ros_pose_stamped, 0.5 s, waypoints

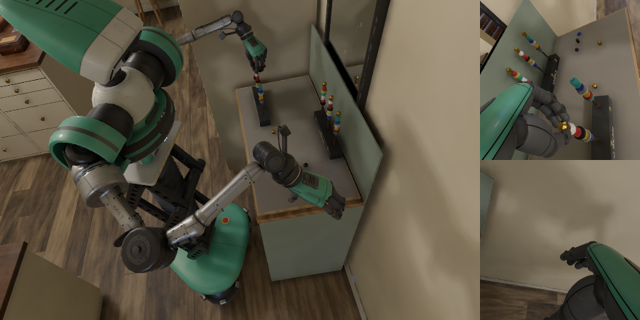R 578 -172 1158, 0 0 -100, 100 0 0, 96, tips 15 -12 123, 21 106 124, 4 106 125, -13 107 122, -28 104 102. L 268 522 1044, -1 -1 -100, -79 62 0, 8, tips 16 -37 124, 24 -60 125, 5 -60 125, -10 -40 59, -21 -40 54. Base. Camera 580 -575 1865, -25 57 -78, 96 23 -14
right_pose: {position: {x: 0.5778, y: -0.1725, z: 1.1584}, orientation: {x: -0.707, y: -0.707, z: 0.000, w: 0.000}}
right_gripper: {position: 0.0960}
right_thumb: {thumb_x: 0.0149, thumb_y: -0.0120, thumb_z: 0.1231}
right_index: {index_x: 0.0211, index_y: 0.1056, index_z: 0.1242}
right_middle: {middle_x: 0.0039, middle_y: 0.1063, middle_z: 0.1253}
right_ring: {ring_x: -0.0125, ring_y: 0.1067, ring_z: 0.1216}
right_little: {little_x: -0.0282, little_y: 0.1043, little_z: 0.1022}
left_pose: {position: {x: 0.2676, y: 0.5223, z: 1.0442}, orientation: {x: 0.437, y: -0.900, z: 0.001, w: 0.005}}
left_gripper: {position: 0.0081}
left_thumb: {thumb_x: 0.0158, thumb_y: -0.0367, thumb_z: 0.1238}
left_index: {index_x: 0.0238, index_y: -0.0595, index_z: 0.1245}
left_middle: {middle_x: 0.0053, middle_y: -0.0600, middle_z: 0.1250}
left_ring: {ring_x: -0.0097, ring_y: -0.0399, ring_z: 0.0594}
left_little: {little_x: -0.0211, little_y: -0.0398, little_z: 0.0542}
base: {forward: 0.0000, left: 0.0000, turn_left: 0.000}

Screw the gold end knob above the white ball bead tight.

right_pose: {position: {x: 0.5781, y: -0.1730, z: 1.1583}, orientation: {x: -0.707, y: -0.707, z: 0.000, w: 0.000}}
left_pose: {position: {x: 0.2699, y: 0.5228, z: 1.0447}, orientation: {x: -0.096, y: -0.995, z: 0.002, w: 0.001}}
left_gripper: {position: 0.0000}
left_thumb: {thumb_x: 0.0158, thumb_y: -0.0516, thumb_z: 0.1178}
left_index: {index_x: 0.0224, index_y: -0.0525, index_z: 0.1222}
left_middle: {middle_x: 0.0053, middle_y: -0.0514, middle_z: 0.1214}
left_ring: {ring_x: -0.0097, ring_y: -0.0409, ring_z: 0.0573}
left_little: {little_x: -0.0214, little_y: -0.0416, little_z: 0.0509}
